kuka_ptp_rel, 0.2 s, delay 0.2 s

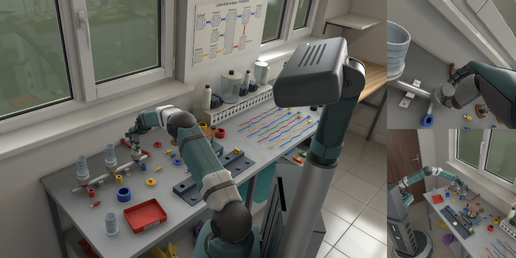R joints 53 59 62 22 0, 523 -586 124, 0 0 -100, 60 -80 0, 35, tips 15 21 124, 21 71 126, 4 70 125. Torso joints 653. Base. Camera 115 641 1025, 9 -85 -53, -99 -14 5

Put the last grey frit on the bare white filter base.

PTP_REL {A1 -0.03, A2 0.30, A3 -0.23, A4 -0.06, A5 0.02}
GRIP(20.3)
